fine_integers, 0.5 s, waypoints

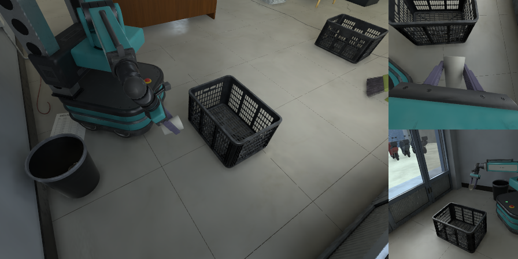R 499 -343 379, 40 25 -88, 53 -85 0, 58. Camera 676 -866 1032, -10 62 -78, 97 22 5
49884,-34281,37930,-28084,-8093,-6985,5786

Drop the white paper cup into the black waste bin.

33618,-45675,37655,-28942,-5659,-7497,5588
